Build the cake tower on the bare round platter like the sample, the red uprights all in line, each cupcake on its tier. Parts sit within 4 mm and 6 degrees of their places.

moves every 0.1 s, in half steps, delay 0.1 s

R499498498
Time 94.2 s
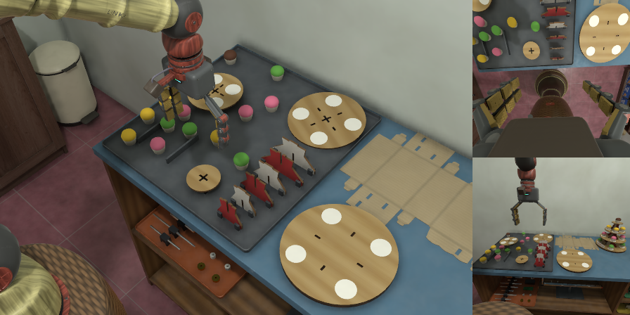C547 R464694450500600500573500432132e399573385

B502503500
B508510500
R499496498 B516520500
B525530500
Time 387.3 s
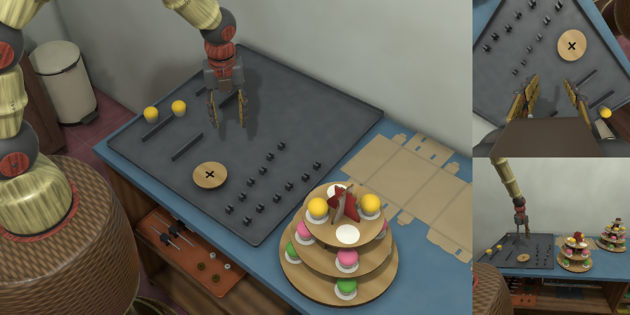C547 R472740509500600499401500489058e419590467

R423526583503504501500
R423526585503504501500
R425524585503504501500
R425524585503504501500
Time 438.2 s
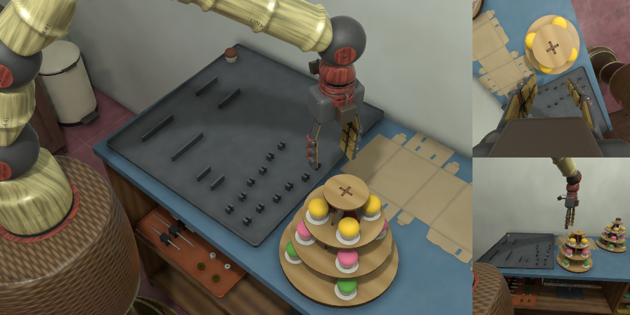C547 R531706443500600501411501454059e436589434

R474514566502460499500
R476514565503460501500
R476514565501460502500
R476516565500460500500
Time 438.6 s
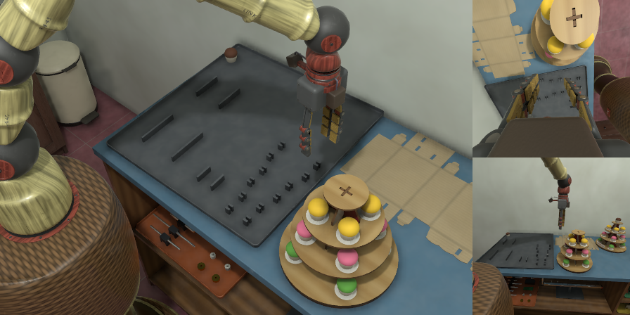C547 R526709457499600502428501431058e435590439

R474516566502460499500
R474514566502460499500
R476512565500460500500
R476514565500460500500
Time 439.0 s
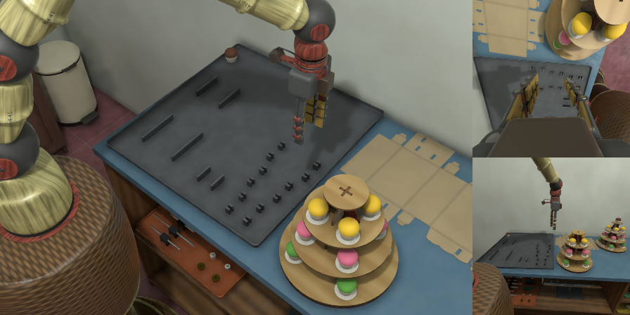C547 R521713471499600501451501413058e434590445

R476516565502460499500
R476516565502460499500
R476514565500460500500
R476514565500460500500
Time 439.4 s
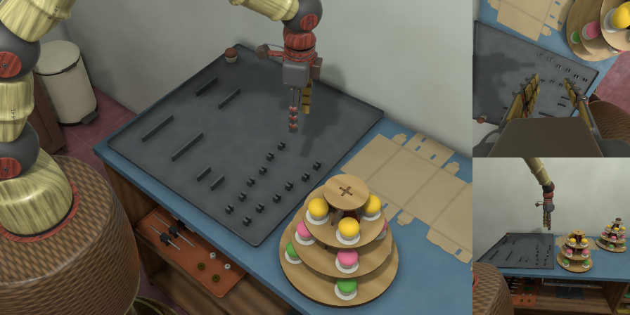C547 R517717484499600501478500403058e434592451

R476516565502460499500
R476516565503460501500
R476514565500460500500
R476514565500460500500
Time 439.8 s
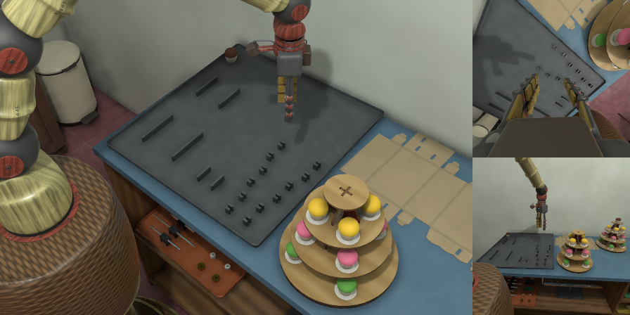C547 R512721498498600500507501400058e434594458

R474514566502460499500
R474514566502460499500
R476514565502460499500
R476514565502460499500
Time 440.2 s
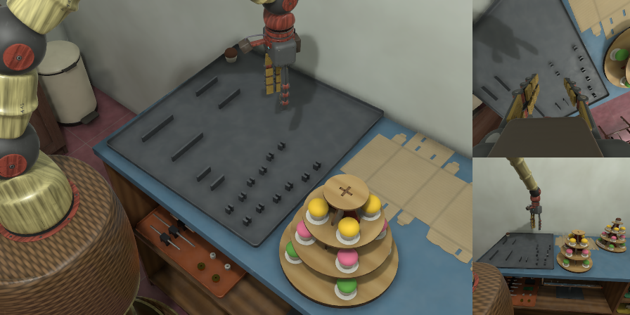C547 R507725512498600500535501406058e433596465

R476516565502460499500
R476516565502460499500
R478514565502460499500
R478514565502460499500
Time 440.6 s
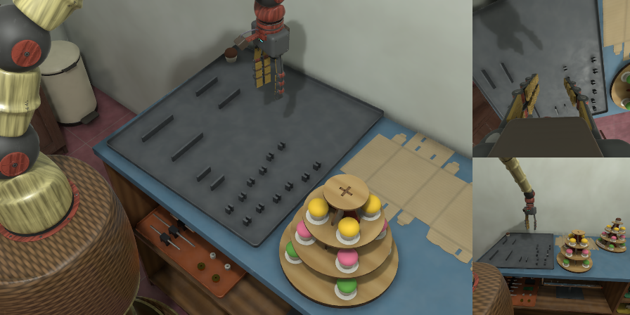C547 R503729526498600500560501420058e433600473

R478514565504460499500
R478514565503460497500
R476516565503460497500
R476514565506460498500
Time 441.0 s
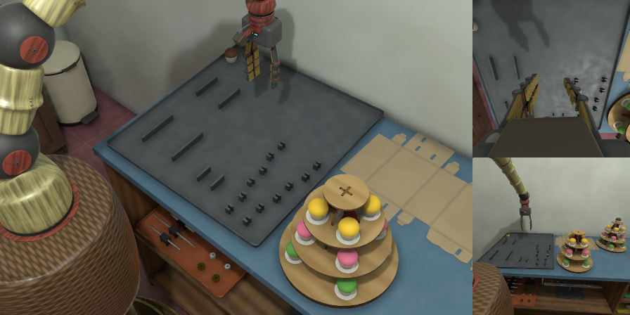C547 R498732540500600501581501441058e432604480

R477516563506460500500
R479514562508460497500
R479514564508460497500
R477514563509462497500
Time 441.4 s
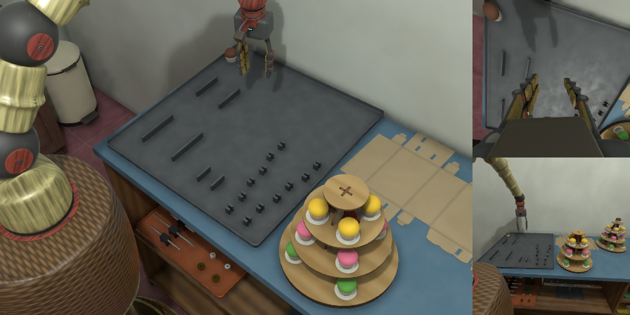C547 R493736553500600505594502467058e431608487

R477514563510462499500
R477516563512460498500
R478514567512460498500
R476516572513462500500
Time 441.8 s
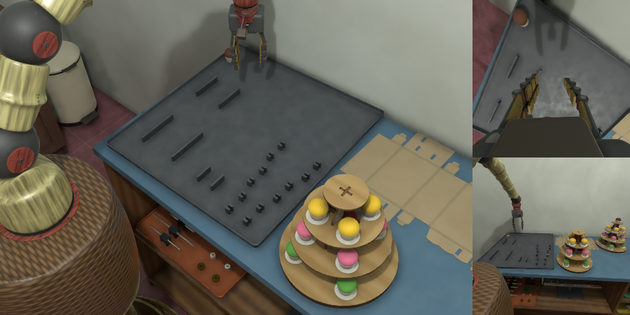C547 R488740567499599512600502495058e431612492

R473518577513462502500
R471520582515462501500
R470522586515462501500
R470522591516462503500
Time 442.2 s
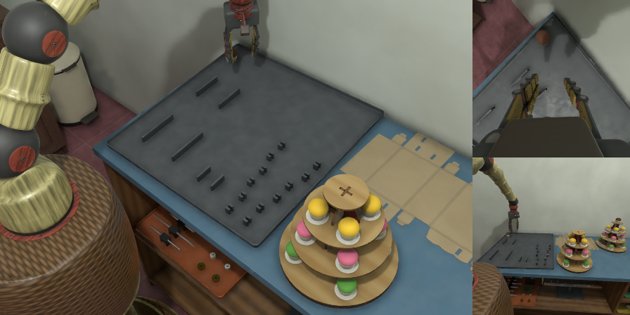C547 R483745584494598520598502522058e431620500

R466524594516464503500
R468522593518466502500
R469520584516470503500
R478514560512478504500
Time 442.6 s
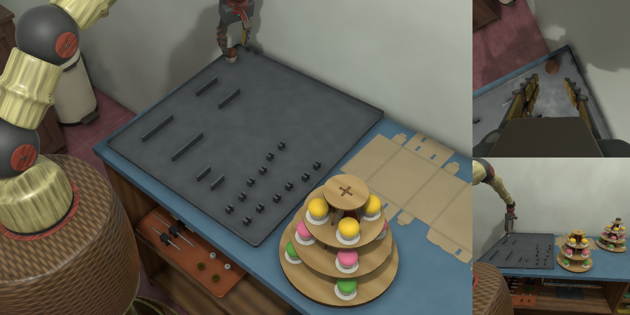C547 R476750604486595527589501545058e432633509

R486506539510488503500
R493498517
R498496501503498501500
R501496496
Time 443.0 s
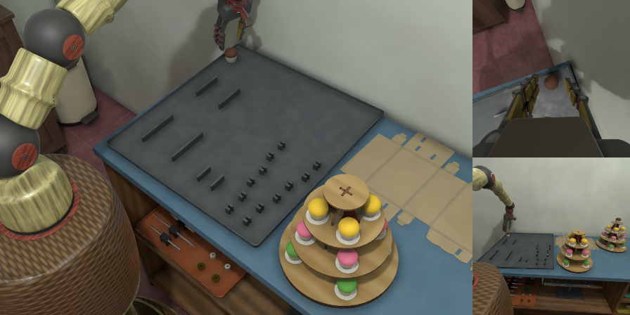C547 R474752609482594529586500551058e432637511

hold
Re505508509
hold
R499502496
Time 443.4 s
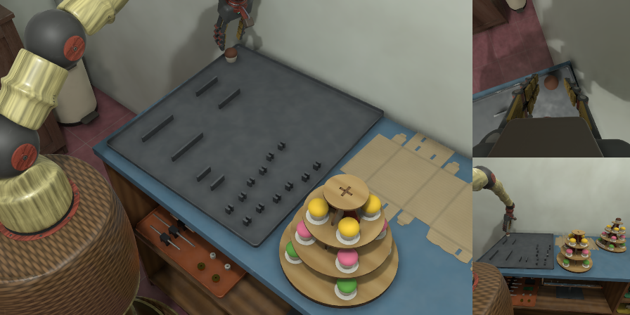C547 R474752609482594529586501551058e432637512

R499514496
R499532498
R499550498501500497500
R499552498
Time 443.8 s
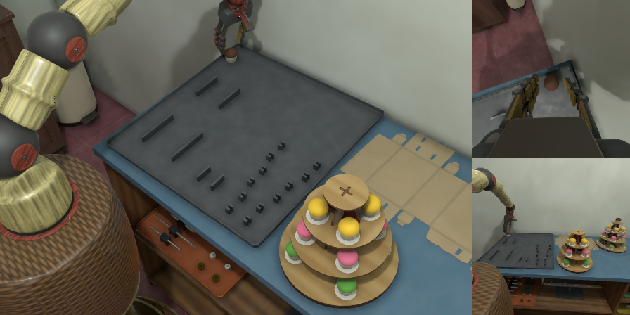C547 R474758610483594529586500551058e433641513

R497540497
R499520496
hold
hold
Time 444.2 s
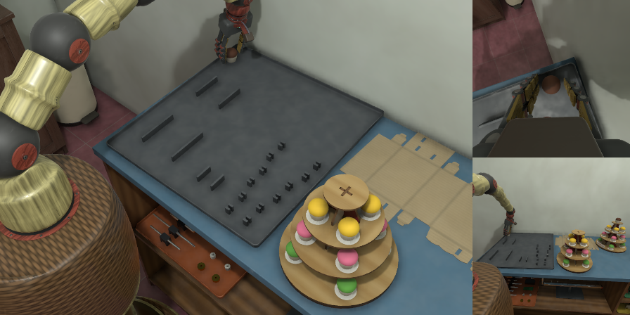C547 R474765609483594529586500551059e434644514

hold
R499496498500502500481
hold
hold
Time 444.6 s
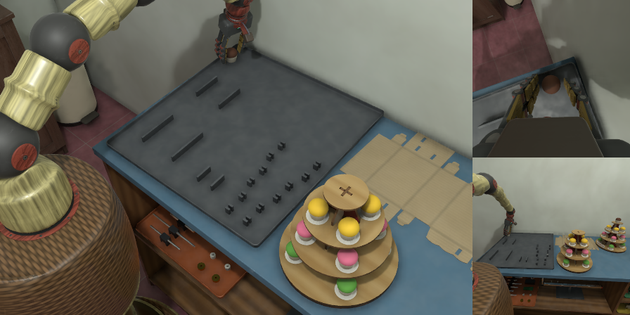C547 R474765610483594530586500550058e434644514

hold
R501496496
hold
hold
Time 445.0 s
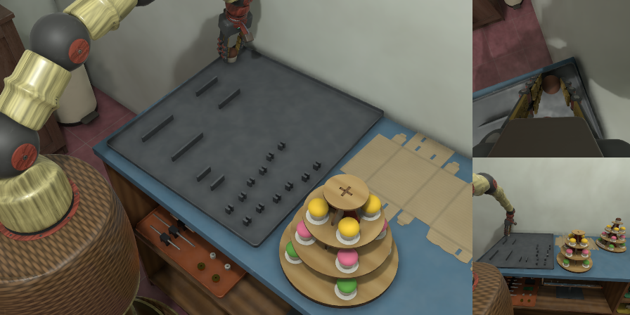C547 R474765610483594530587499550041e434644514

hold
hold
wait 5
R500496494
hold
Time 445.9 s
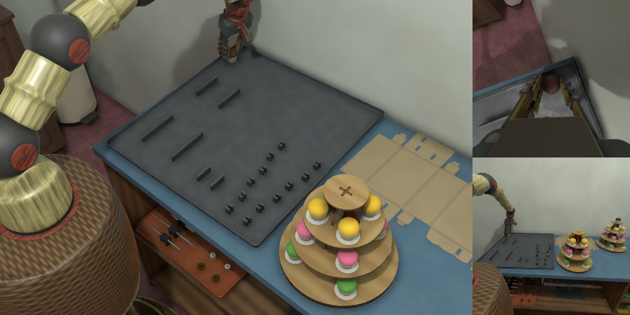C547 R474765609483594530586499550040e434644514

R501496496
hold
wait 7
R499484496
R501470491
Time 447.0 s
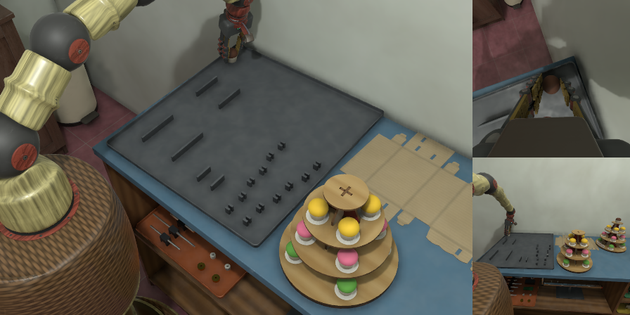C547 R474764609483594529587500550040e434644513

R510458467501502502500
R519454437501506502500
R527456411500512500500
R531458399500514500500
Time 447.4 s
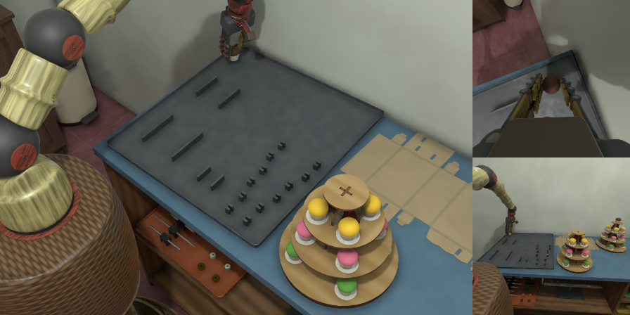C547 R478756599485594531589500546040e434632506

R534462394500514500500
R534462395500514500500
R534462395498514501500
R534462394498512501500
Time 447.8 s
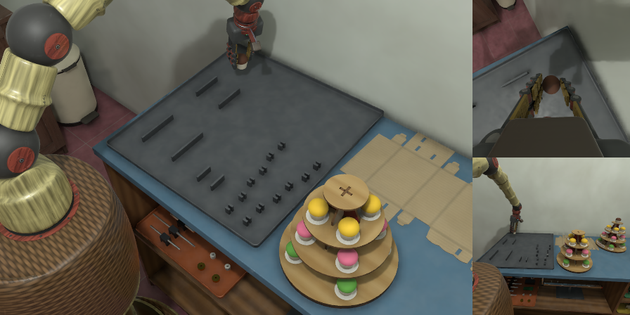C547 R485749577488594533593499537040e435619493

R534462394498512501500
R534462394498514501500
R536460395498514501500
R534462394498514501500
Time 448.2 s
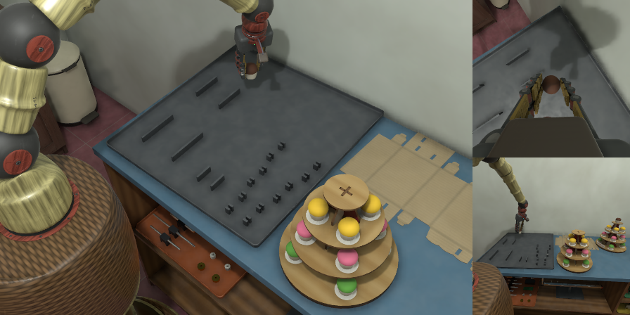C547 R492741556491594534596499527040e436608480

R534462394498514501500
R534462394498514501500
R534460394498514501500
R534462395498514501500
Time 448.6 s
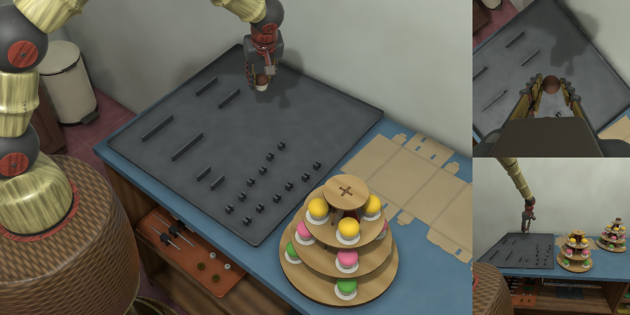C547 R499734534494594534598499517040e435601467

R534462395498514501500
R534462395498514501500
R534460395500514500500
R532462394498514501500
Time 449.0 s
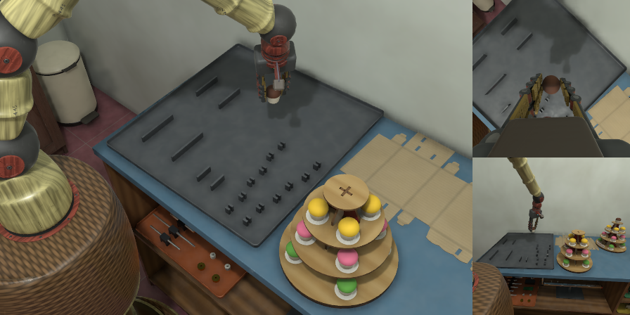C547 R507726513498594535600500507040e433595455

R534462395498514501500
R534460395498514501500
R532460396498514501500
R532460396497514499500
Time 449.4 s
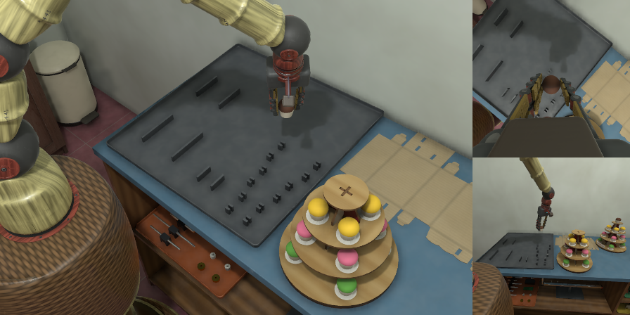C547 R514719491501594535600500497040e432591444

R532462396497514499500
R532462396500514500500
R533460398500514500500
R535460397497514499500
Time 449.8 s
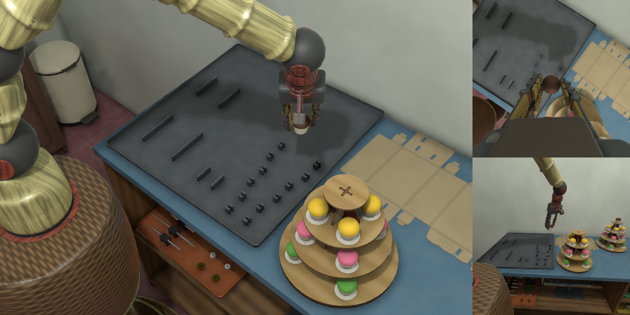C547 R522712470504594535599500487040e431589435

R533460398497514499500
R530460397498514501500
R532460396498514501500
R532462396498514501500
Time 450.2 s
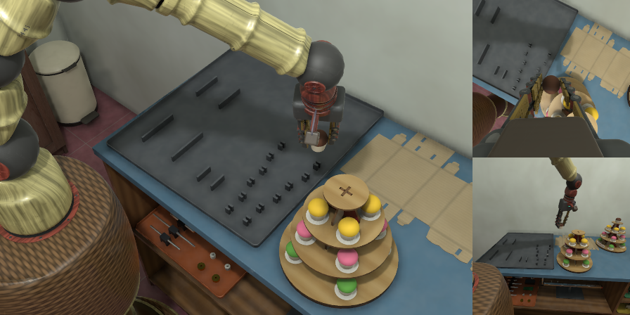C547 R529704448508594534597500477040e431588427

R533462398500514500500
R531466399499514498500
R528480408497514499500
R521502425498510501500
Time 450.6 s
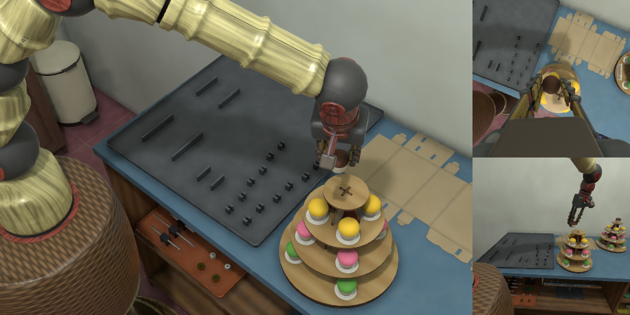C547 R536698428511594533595500468040e433589419

R513518458500506500500
R503524484
R496514499
R494502502
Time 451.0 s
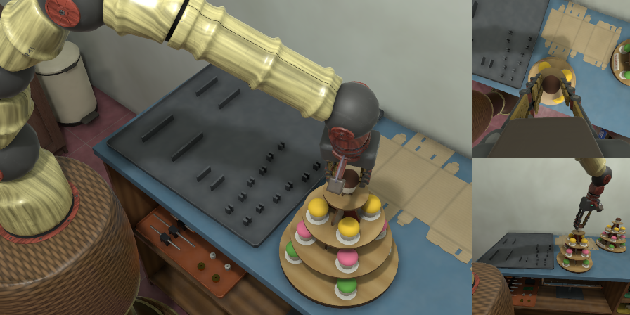C547 R538703422512594533594501465040e436592416

hold
hold
hold
hold
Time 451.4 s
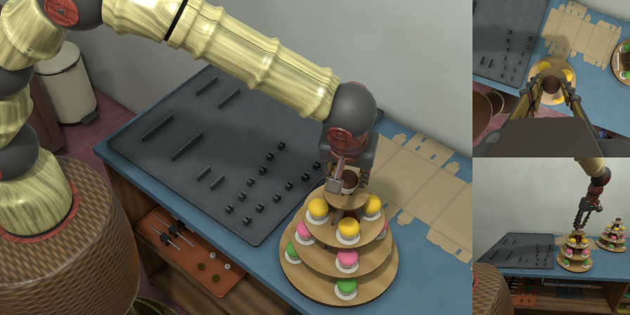C547 R538703422512594533594500465040e436592416

R496496501
R495496504
hold
Re508494499
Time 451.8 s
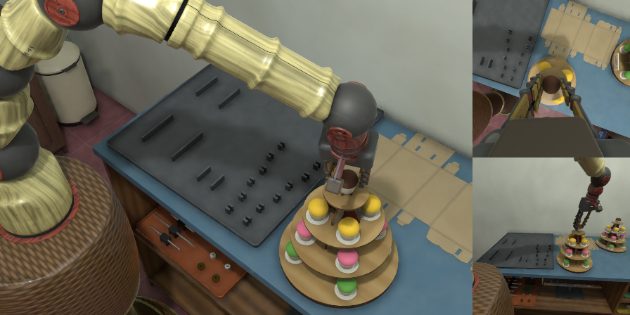C547 R538703422512594533594500465040e436592417

hold
hold
hold
R496498499
R496502499
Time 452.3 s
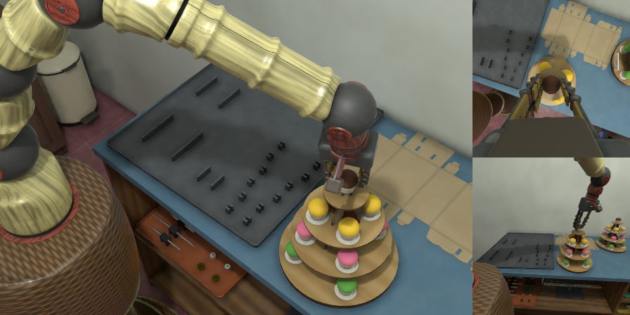C547 R538703422512594533594500465040e436591417

R498506501
R498508501
R498506501
R497504499499500498511
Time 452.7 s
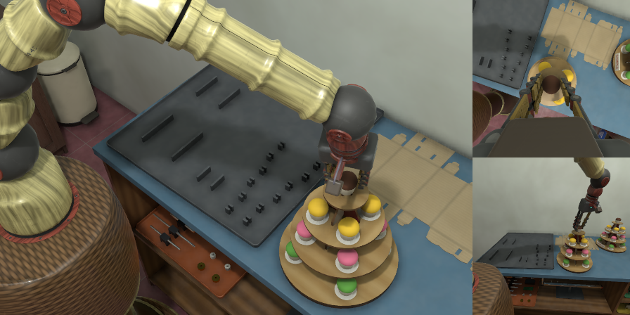C547 R538705422512594533594500465040e437592416

hold
hold
hold
hold
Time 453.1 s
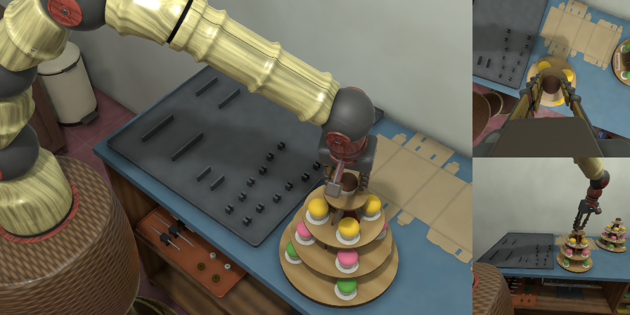C547 R538705422512594532594499465040e437592416

hold
hold
hold
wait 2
R496488499
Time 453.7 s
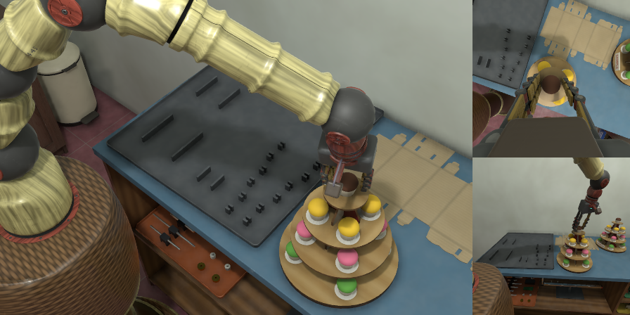C547 R538706422512594532594500465051e437592416

R496474499
R496450499
R494432500
R473422501
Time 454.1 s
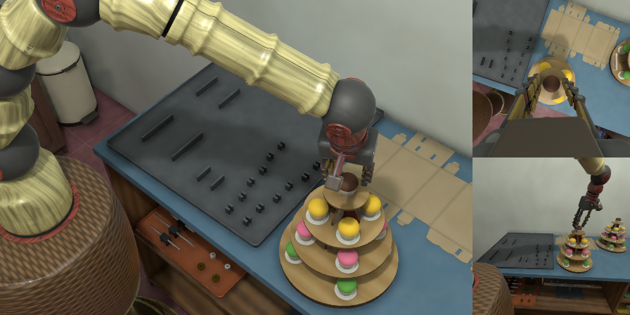C547 R538697422512594532594499465051e434589417

R446426502
R418444502
R403462501
R397474501501500502500
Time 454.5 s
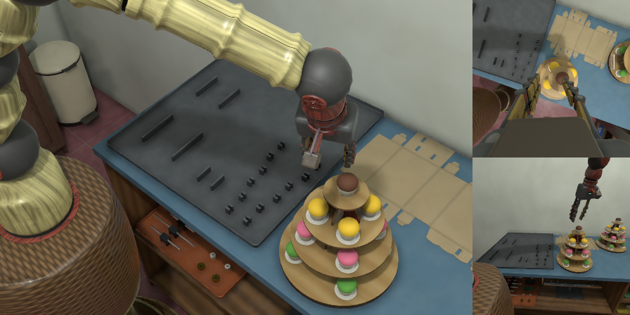C547 R523686422513594532594499465051e419580419

R399476502
R410478503
R420482502
R443486500
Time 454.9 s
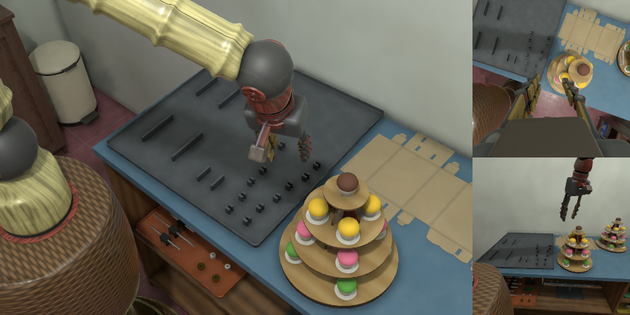C547 R505682423513594532594499465051e402574422

R462490500
hold
hold
hold
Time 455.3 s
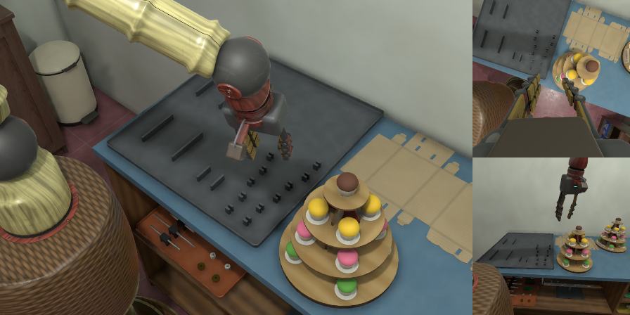C547 R501681423512594533594500465051e398574423

R496496499
hold
R493494498
hold
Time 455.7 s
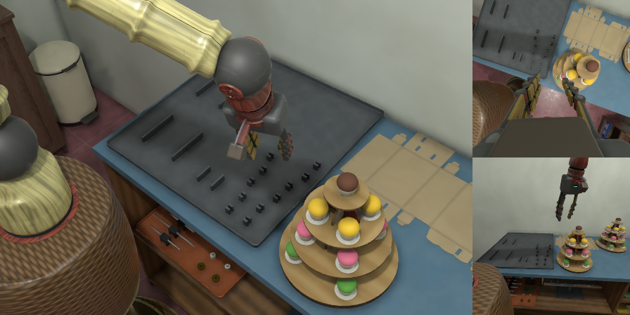C547 R500681423512594533594500465051e398573423

R496496499
hold
hold
hold
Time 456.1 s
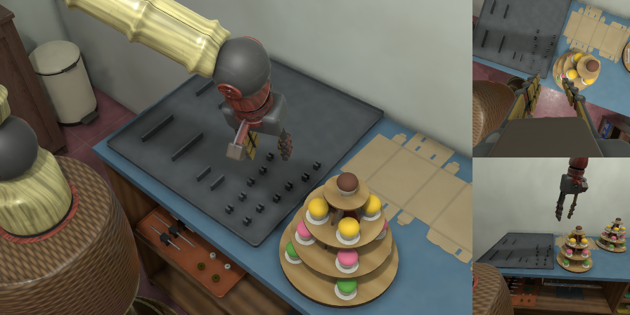C547 R500681423512594533594500465051e398573423

hold
hold
hold
hold
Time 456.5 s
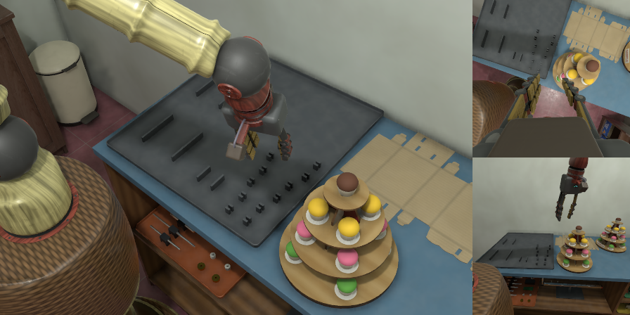C547 R500681423512594533594500465051e398573423

done
